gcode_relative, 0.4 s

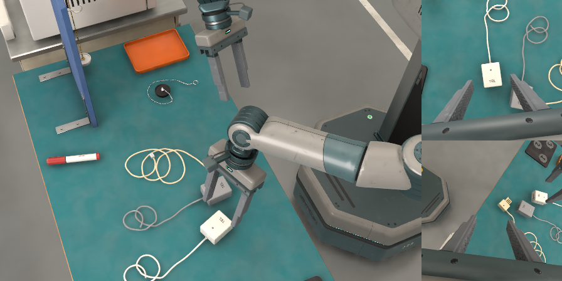R 626 -12 172, -5 51 -86, 90 39 18, 66. L 768 241 92, 24 10 -97, 38 -93 0, 80. Camera 1038 789 1254, -23 -52 -82, -92 39 1

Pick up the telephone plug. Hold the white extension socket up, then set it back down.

T1 G91 G1 X5.1 Y24.2 Z-38.3 A5.1 B5.2 C-13.9 S66.0
